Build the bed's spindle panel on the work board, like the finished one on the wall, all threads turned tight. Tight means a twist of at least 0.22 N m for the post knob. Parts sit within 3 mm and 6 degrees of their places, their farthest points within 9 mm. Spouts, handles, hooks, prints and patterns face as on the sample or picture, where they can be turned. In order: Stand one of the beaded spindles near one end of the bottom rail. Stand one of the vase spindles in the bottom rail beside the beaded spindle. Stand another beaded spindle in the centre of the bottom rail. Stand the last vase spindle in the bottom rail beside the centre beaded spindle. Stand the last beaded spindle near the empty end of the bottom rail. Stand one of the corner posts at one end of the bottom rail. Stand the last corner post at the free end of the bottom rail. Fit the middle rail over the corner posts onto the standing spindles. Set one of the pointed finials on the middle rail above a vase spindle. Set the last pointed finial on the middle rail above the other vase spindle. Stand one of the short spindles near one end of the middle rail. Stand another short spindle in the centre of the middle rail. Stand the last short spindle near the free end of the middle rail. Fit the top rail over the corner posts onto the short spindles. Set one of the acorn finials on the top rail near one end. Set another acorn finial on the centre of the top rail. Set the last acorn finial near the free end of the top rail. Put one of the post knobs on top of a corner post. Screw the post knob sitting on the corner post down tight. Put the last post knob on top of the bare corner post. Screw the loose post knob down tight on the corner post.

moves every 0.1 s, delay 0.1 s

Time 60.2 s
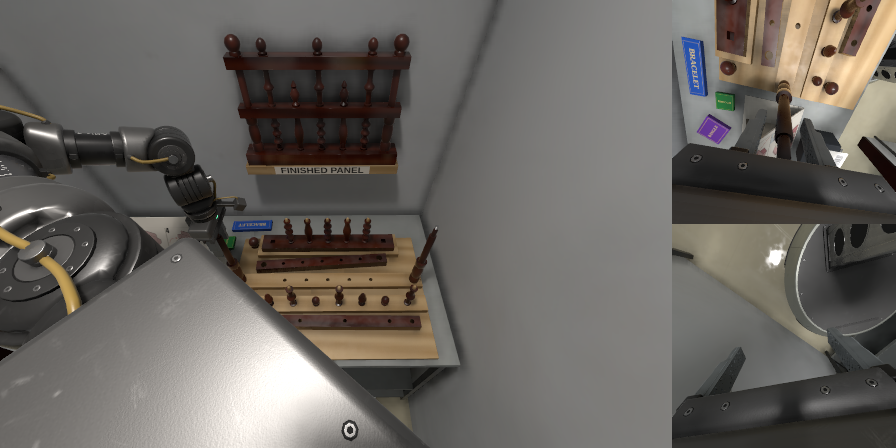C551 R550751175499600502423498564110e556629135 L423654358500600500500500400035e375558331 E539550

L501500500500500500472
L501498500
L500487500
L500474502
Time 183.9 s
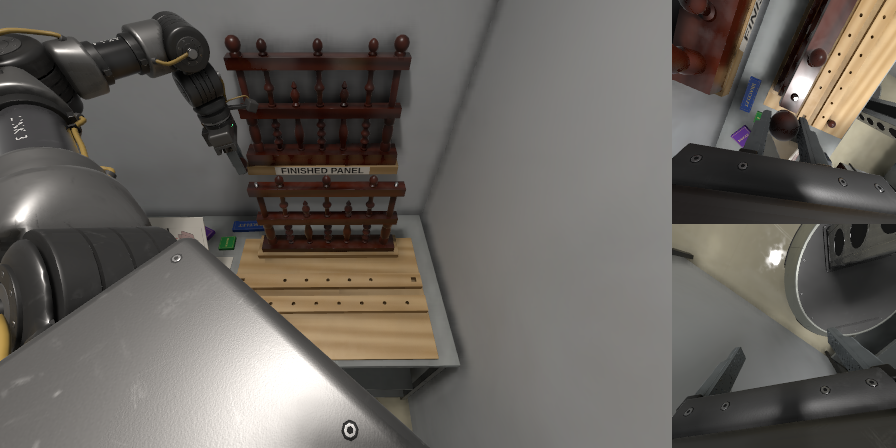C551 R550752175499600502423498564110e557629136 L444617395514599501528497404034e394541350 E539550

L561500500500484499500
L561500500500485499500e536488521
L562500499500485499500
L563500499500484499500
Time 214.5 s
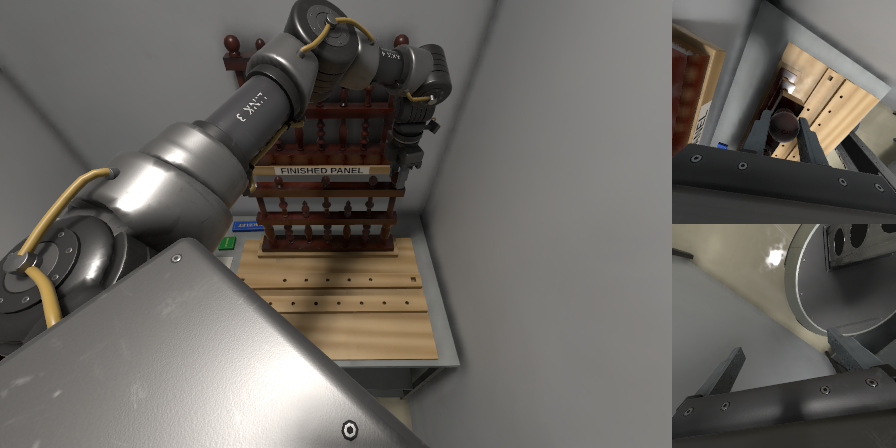C551 R550752175499600502423498564110e557629136 L542628393500600501507501400034e492538360 E539550

L500499500500559500500e501501500
L500500500499559500500e498502501
L499500500499553500510
L499499499500515500500
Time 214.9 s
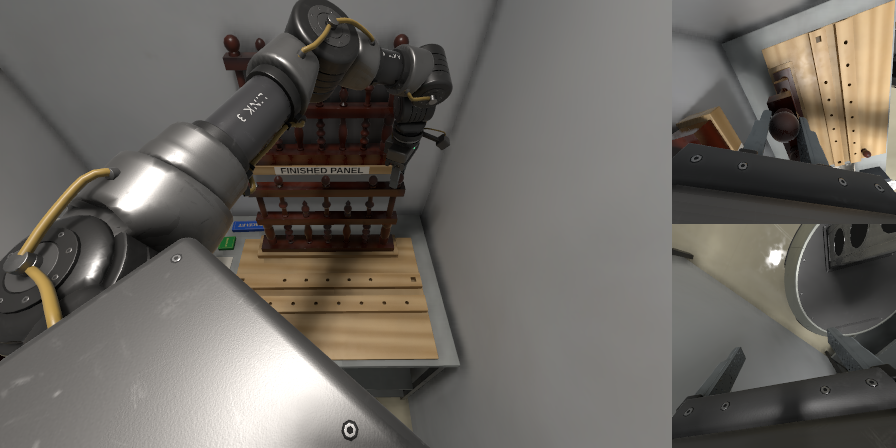C551 R550752175499600502423498564110e557629136 L542628393500600500432500426034e492538360 E539550

L500499499500472500500
L500500500500446500500
L500501501500441500500
L499501500500440500500e501509501
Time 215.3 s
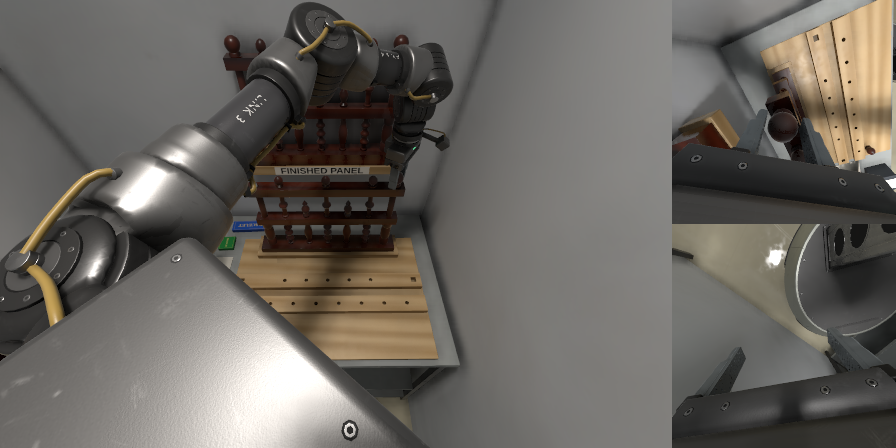C551 R550752175499600502423498564110e557629136 L542628393500600500463500407044e492541361 E539550

L500500500500441500500e501503500
L500500499500441500500e500500500
L500500499500440500500e500500500
L500500500500441500500e499498500
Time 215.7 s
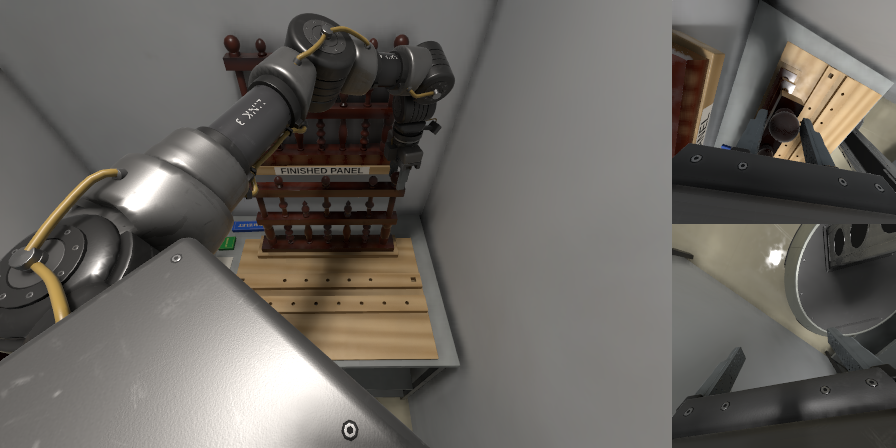C551 R550752175499600502423498564110e557629136 L542628393500600500542500409044e492542361 E539550

L500500500500440500500
L500500500500440500500
L500500500500448500486
L500499500500486500500
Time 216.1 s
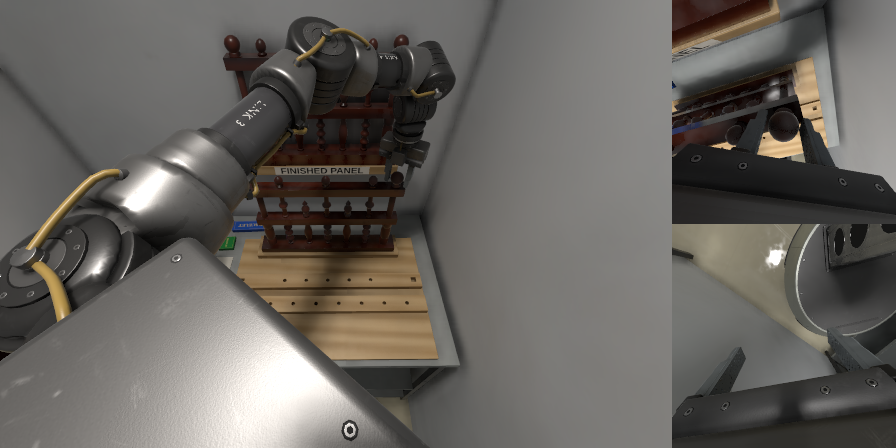C551 R550752175499600502423498564110e557629136 L542628393500600500595500469044e492545361 E539550

L500500500500528500500e500492499
L500500500500554500500
L500500500500560500500
L500500500500560500500
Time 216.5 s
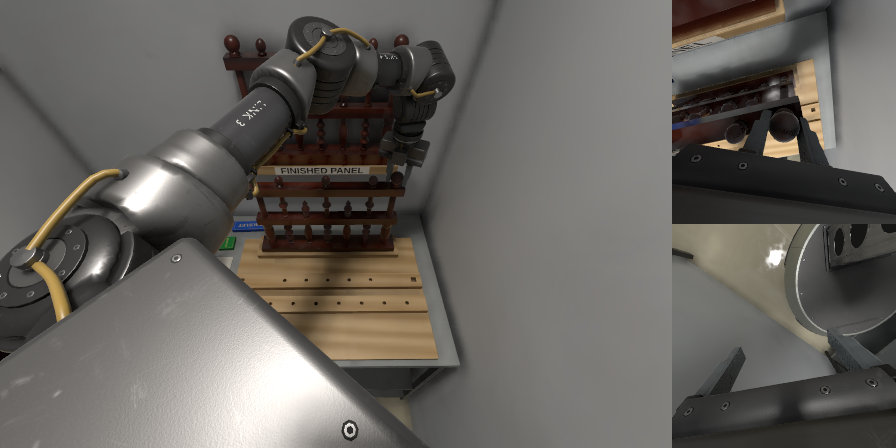C551 R550752175499600502423498564110e557629136 L542628393500600500578500437034e492541361 E539550

L500500500500560500500
L500500500500559500500
L500500500500560501500e502494498
L500500500500560501500
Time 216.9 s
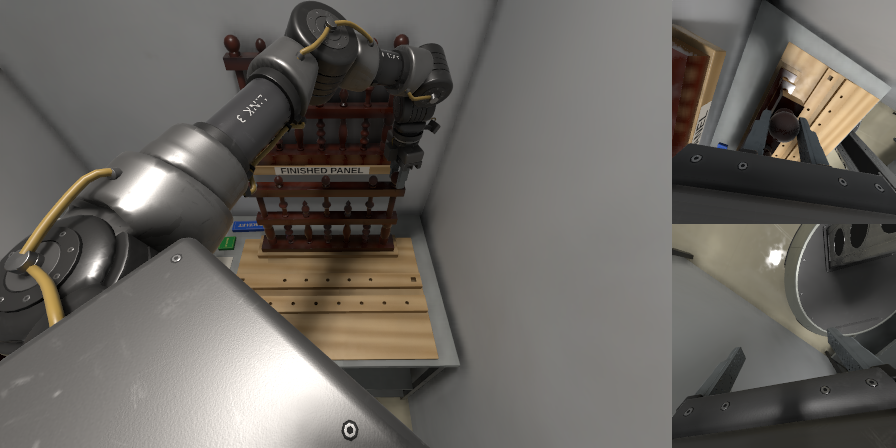C551 R550752175499600502423498564110e557629136 L542628393500600500507500400034e493538360 E539550

L500500500500559500500e500499500
L500500500500560500500e498501501
L499500500499556500500
L499500500500537500500e501500500
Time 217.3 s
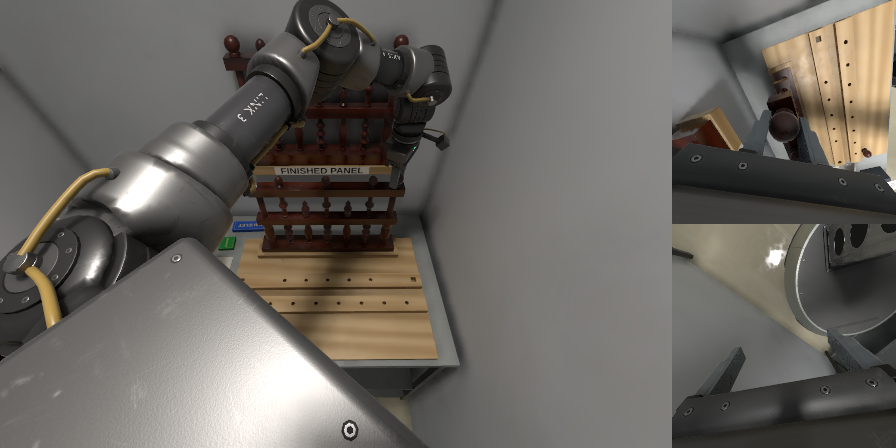C551 R550752175499600502423498564110e557629136 L542628393500600501432500427034e493538360 E539550

L500500499500516500500
L500500499
hold
hold
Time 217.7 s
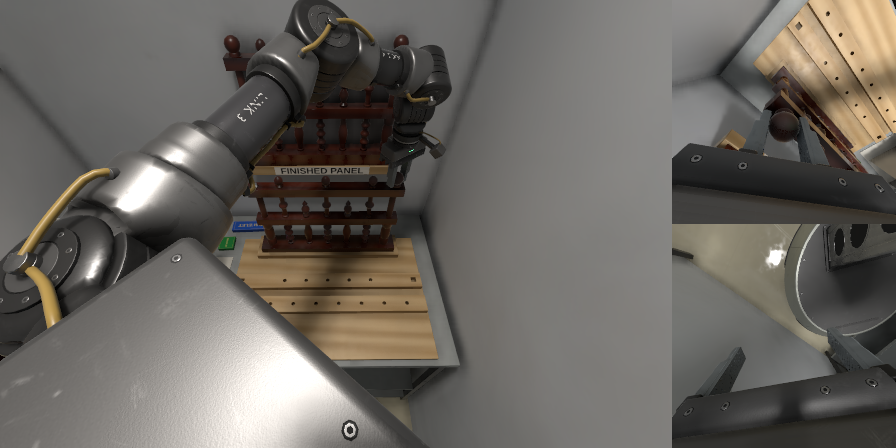C551 R550752175499600502423498564110e557629136 L542628393500600501417500444034e492538360 E539550

L500500500500477500510
L500500500500454500500
L500500500500442500500
L500500500500441500500
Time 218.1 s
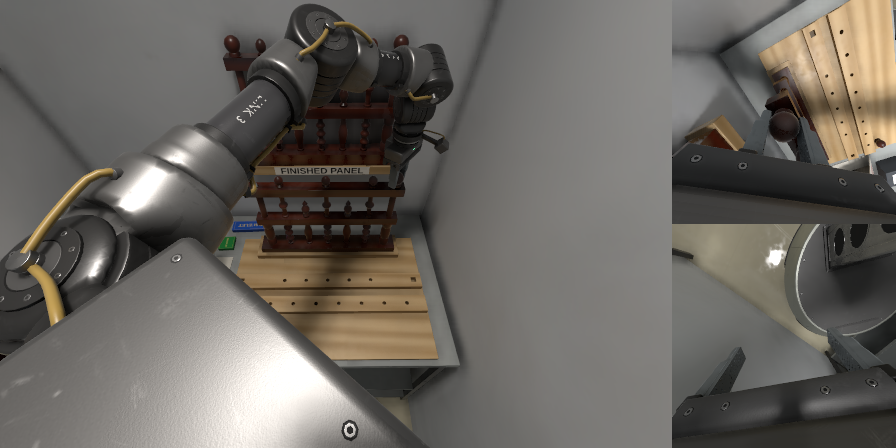C551 R550752175499600502423498564110e557629136 L542628393500600501453500412045e492541360 E539550

L499500500500440500500e499505501
L499500500500440500500e499498500
L500499500500441500500e501497499
L501499499500441500500
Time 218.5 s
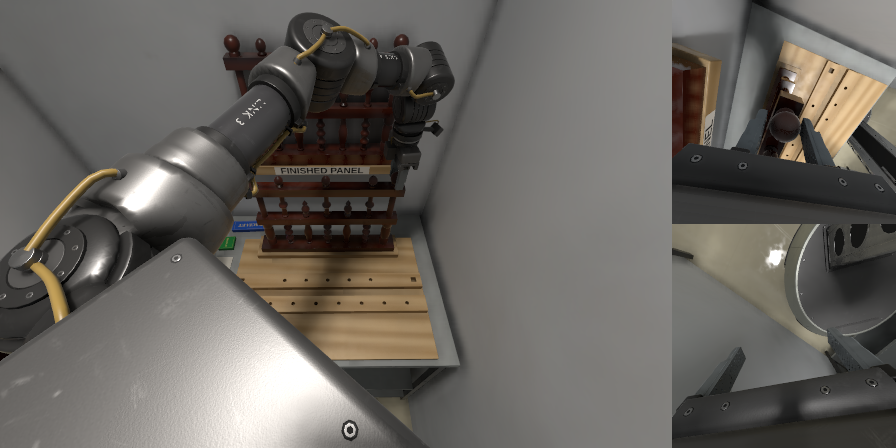C551 R550752175499600502423498564110e557629136 L542628393500600500533500406044e492542361 E539550

L500500499500441500500e501503500
L500501500500440500500e498501501
L500500501500441500500e498500501
L500500500500448499486
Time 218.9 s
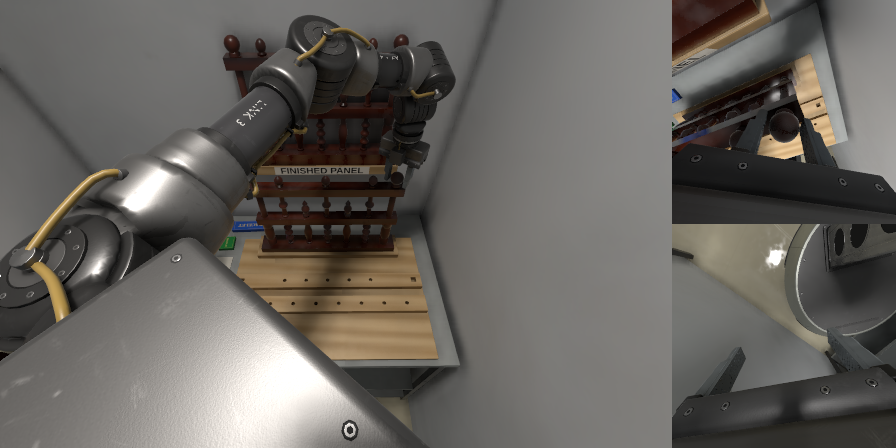C551 R550752175499600502423498564110e557629136 L542628393500600500591500459044e492543361 E539550

L500500500500485500500
L500500500500528500500e500493499
L500499500500554500500
L500499499500559500500
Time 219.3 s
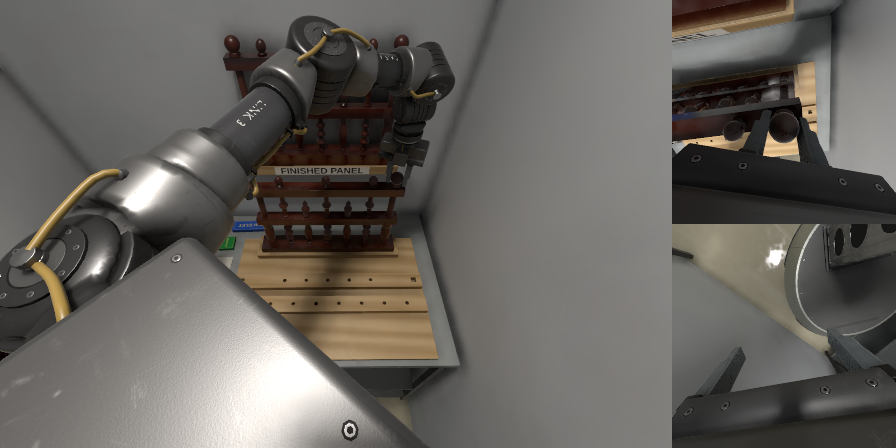C551 R550752175499600502423498564110e557629136 L542628393500600500584500445034e492541360 E539550

L500499499500559500500
L500499500500560500500
L499499500500559500500e501496499
L500499500500560500500
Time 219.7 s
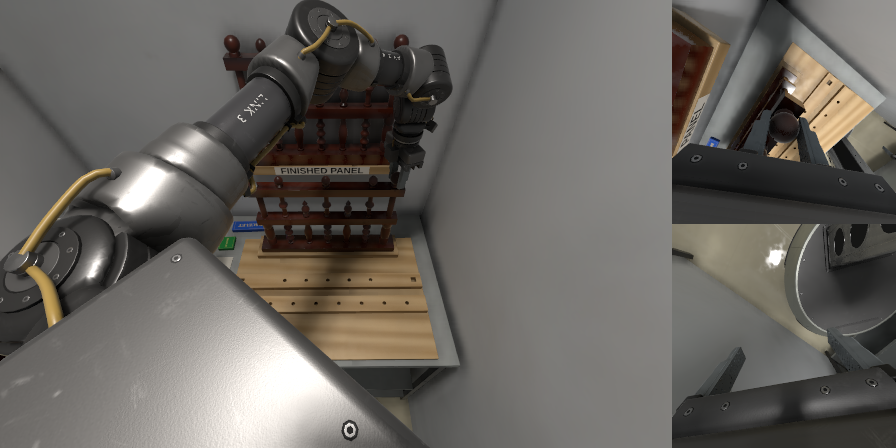C551 R550752175499600502423498564110e557629136 L542628393500600500517500402034e492538360 E539550

L500499500500560500500e500500500
L500499500500559500500
L499500500500559500500e499502501
L499500500500552501510
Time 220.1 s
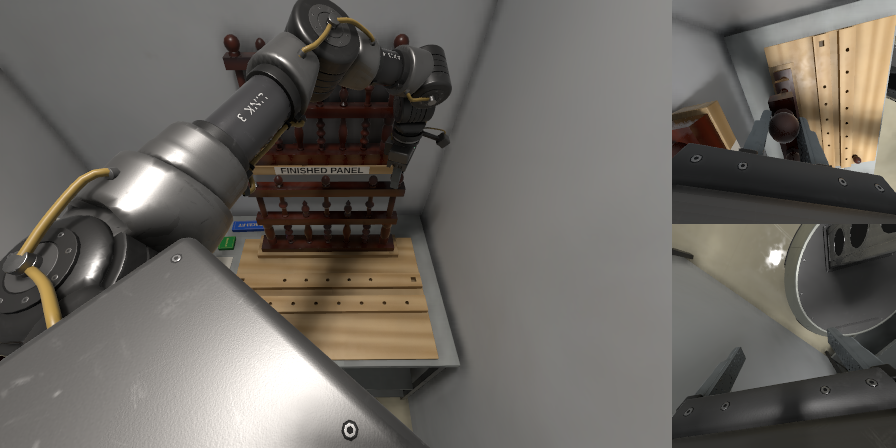C551 R550751175499600502423498564110e557629135 L542628393500600500440500420034e492538360 E539550

L500499500500514500500
L500499500500472500500
L499500500500447500500
L499501500500441500500
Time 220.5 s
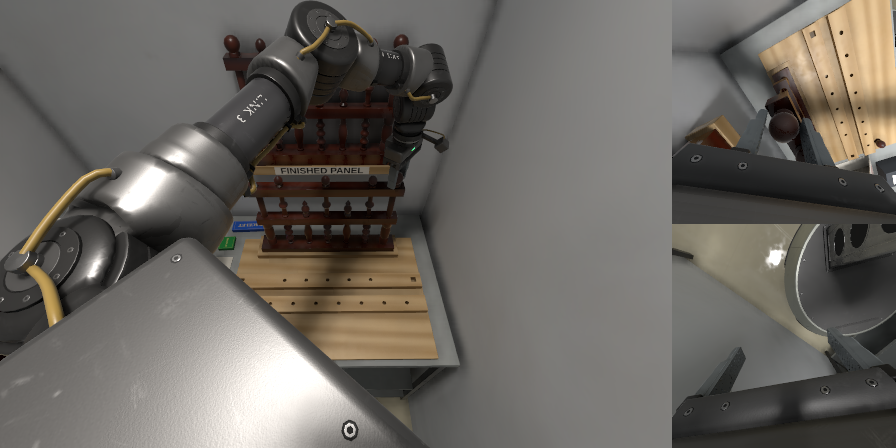C551 R550752175499600502423498564110e557629136 L542628393500600500453500412044e492540360 E539550

L500501500500440500500e501510501
L500500500500441500500e501503500
L500500499500441500500e502499499
L500499499500440500500e499497500
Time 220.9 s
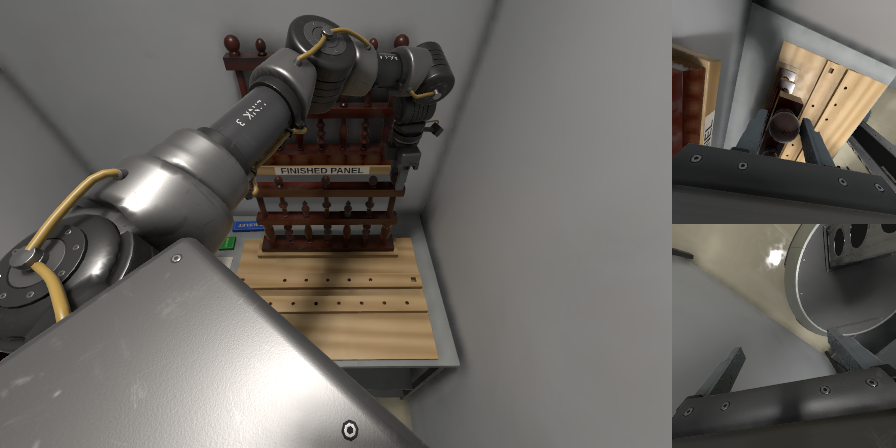C551 R550752175499600502423498564110e557629136 L541628393500600500533500405044e492542361 E539550

L500500499500440500500
L500500500500441500500e500501500
L500501500500440500500
L500499500501448500486e498501501
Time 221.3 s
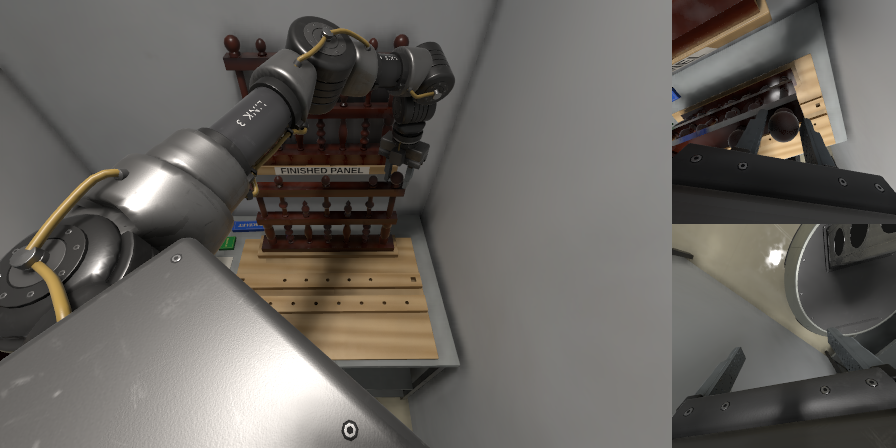C551 R550751175499600502423498564110e557629135 L542628393500600500592500460044e492543361 E539550

L500500500500486500500
L500499500500529500500
L500500500500554500500
L500500500500560500500
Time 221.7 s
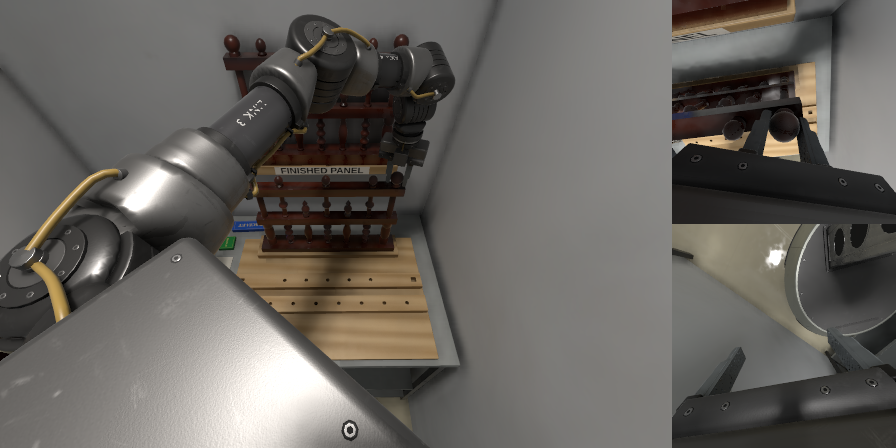C551 R550752175499600502423498564110e557629136 L542628393500600500584501445034e492542361 E539550

L500500500500559500500e502486497
L500500500500559500500e501490498
L500500499500560501500e501497499
L500500500500560501500
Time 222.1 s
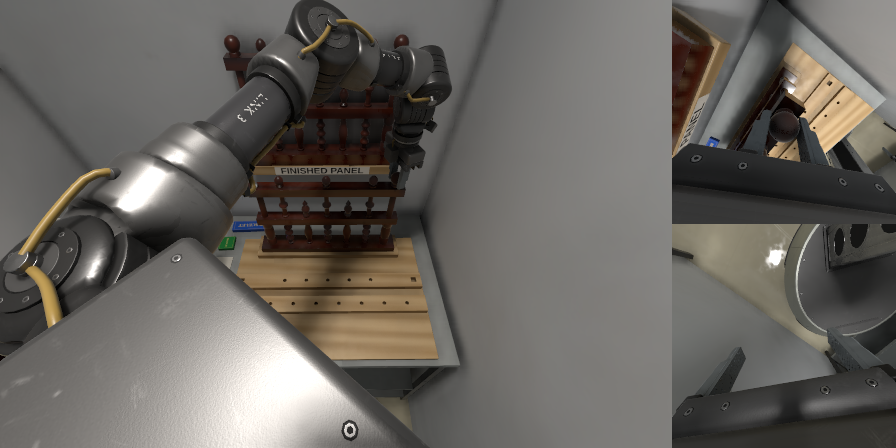C551 R550752175499600502423498564110e557629136 L542628393500600501517501401034e492538360 E539550

L500500500499559500500e500500500
L500500500499560500500e500501500
L500500500500560500500e499502501
L500500500500556500500
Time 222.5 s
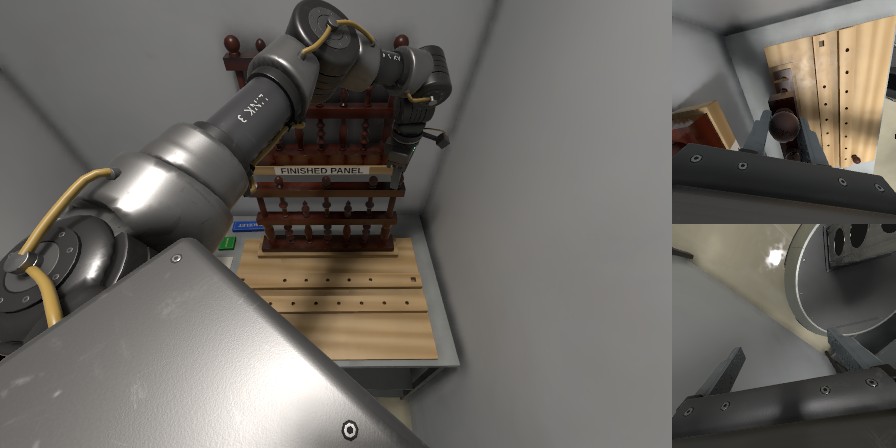C551 R550752175499600502423498564110e557629136 L542628393500600500440500420034e493538360 E539550

L500500500500537500500e500500500
hold
L500500500500503500500
hold
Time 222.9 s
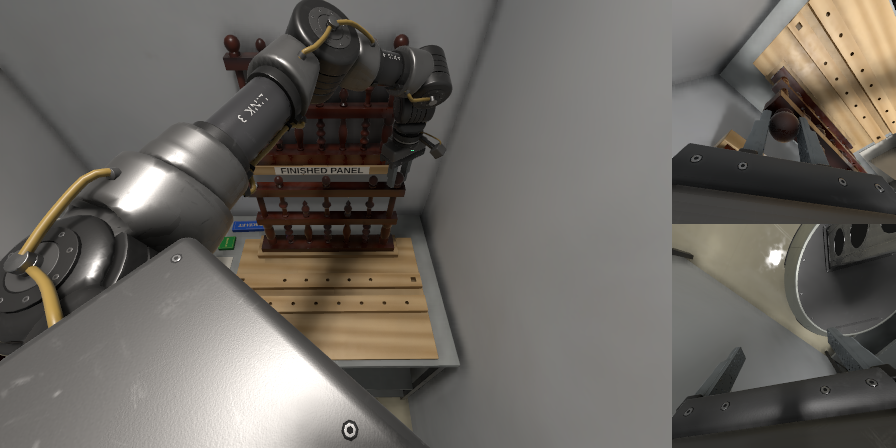C551 R550752175499600502423498564110e557629136 L542628393500600500417500444034e493538360 E539550

hold
L500500500500477500510
L500500500500455500500
L500500500500442500500
L499500500500441500500e498508502
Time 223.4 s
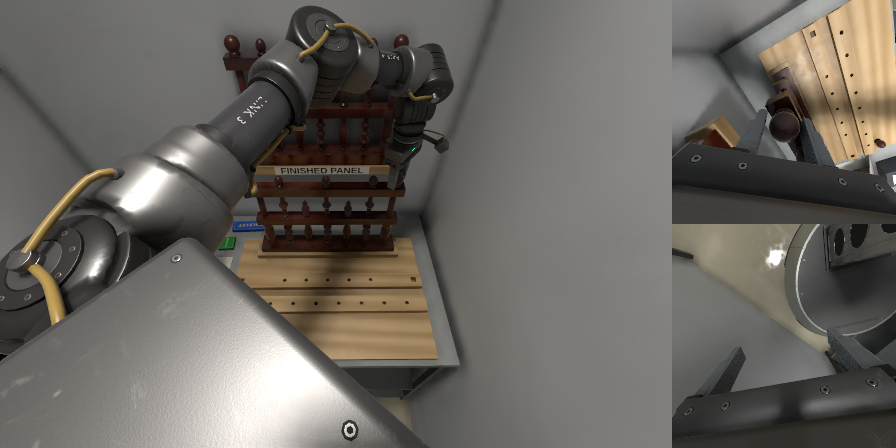C551 R550752175499600502423498564110e557629136 L542628393500600500453500411044e492542360 E539550

L499500500500440500500e499503501
L500500499500441500500e500500500
L500500499500440500500e500500500
L500500499500441500500e500501500
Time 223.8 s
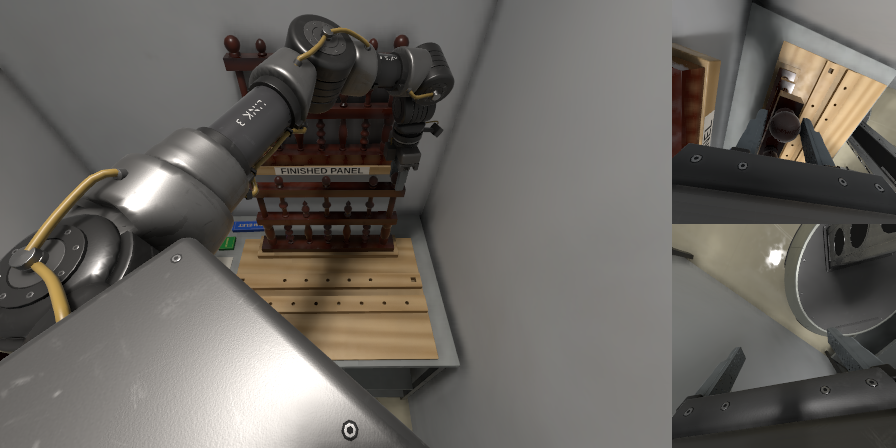C551 R550752175499600502423498564110e557629136 L542628393500600500533500406044e492542361 E539550

L500499500500441500500e500500500
L500500500500440500500e500500500
L500500500500440500500
L500500500500448500486
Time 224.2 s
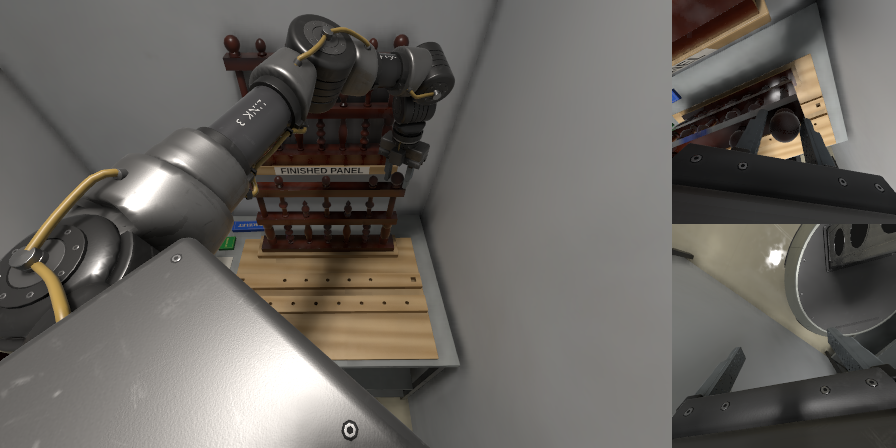C551 R550752175499600502423498564110e557629136 L542628393500600500591500459044e492543361 E539550

L500500500500485500500e500501500
L500500500500528500500
L500500500500553500500
L500500500500560500500
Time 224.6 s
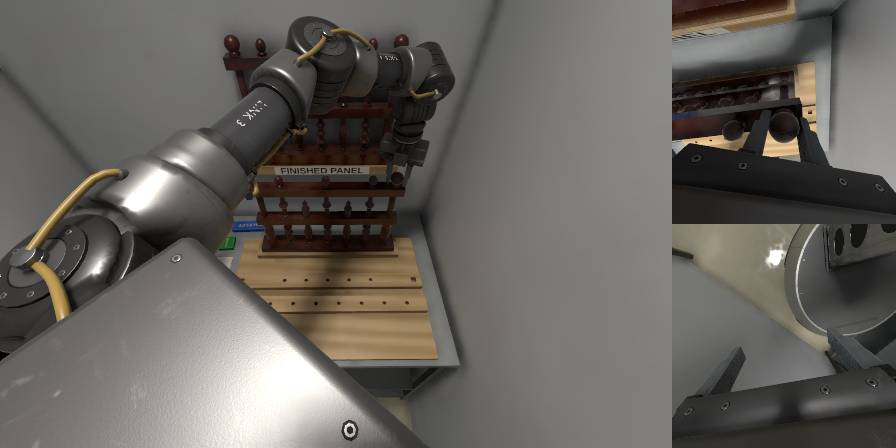C551 R550752175499600502423498564110e557629136 L542628393500600500584500446035e492542361 E539550

L500500500500561500500e502486497
L500500500500560500500
L499500500500559500500e501495499
L499500500500560500500
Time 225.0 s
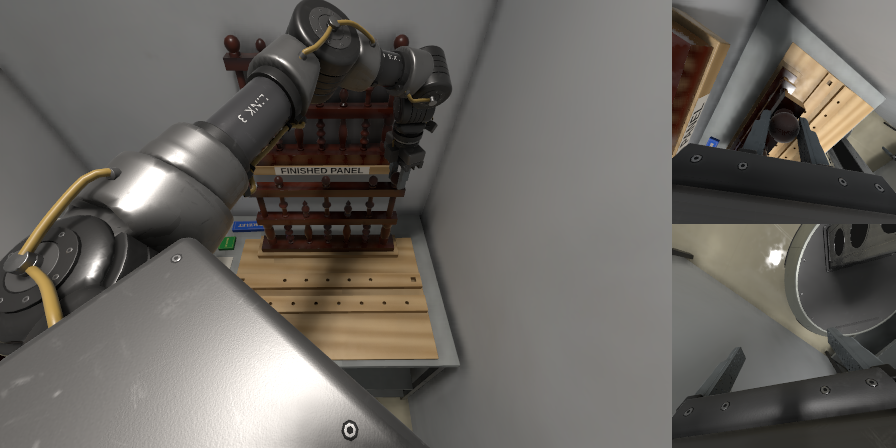C551 R550752175499600502423498564110e557629136 L542628393500600500517500401035e493538360 E539550

L500500500500560500500e501501500
L500500500500560500500e501501500
L500500500500559500500e499503501
L500500500500552500510
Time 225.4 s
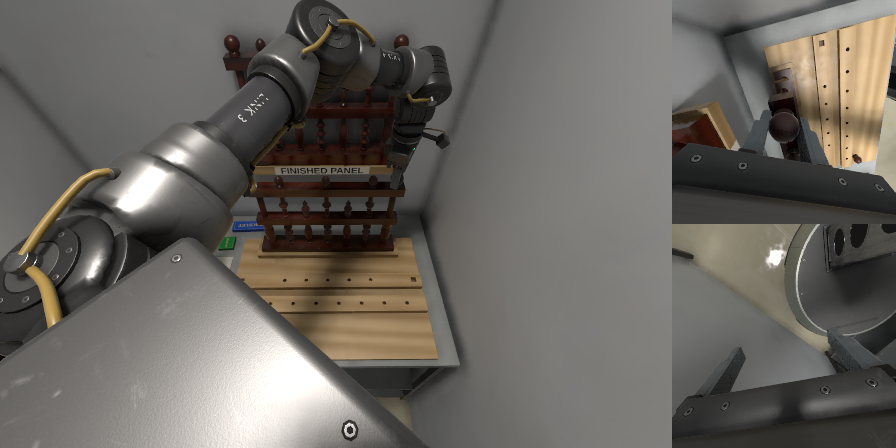C551 R550752175499600502423498564110e557629136 L542628393500600500440500420035e492538360 E539550

L500500500500514500509
L500500500500472500500
L500500500500447500500
L499500500500441500500
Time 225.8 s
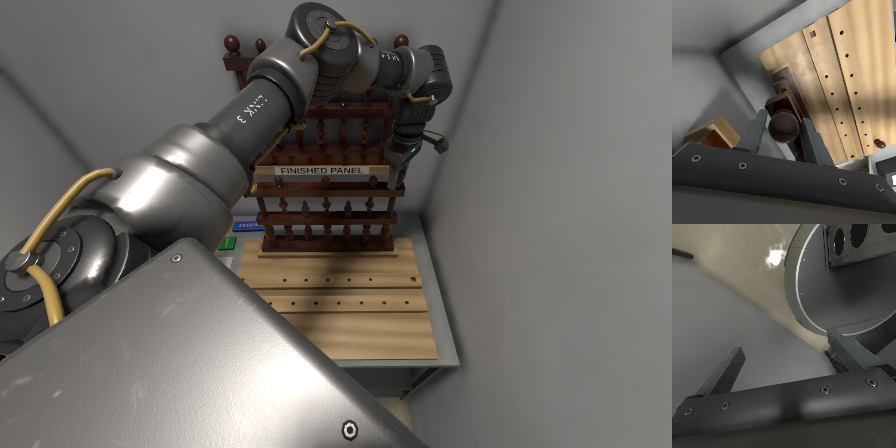C551 R550752175499600502423498564110e557629136 L542628393500600500454500411044e492541360 E539550

L499500500500441500500e500507501
L500500500500440500500e500501500
L500500500500441500500
L500500499500440500500e500500500
